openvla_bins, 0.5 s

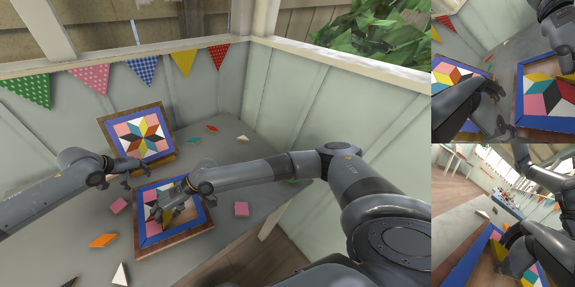R -167 252 568, -28 76 58, -88 4 -47, 32, tips 16 22 123, 26 71 124, 6 71 124, -13 41 60. L -301 141 630, -1 73 68, -58 55 -60, 66, tips 17 -5 123, 27 -88 125, 6 -89 125, -13 -40 66. Base. Camera 625, 0 -72 -69

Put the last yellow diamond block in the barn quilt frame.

126 130 128 128 128 129 77 128 125 128 128 129 128 128 129 128 128 128 128 128 128 128 128 128 128 176 128 128 128 128 128 128 128 128 128 128 128 128 128 128 128
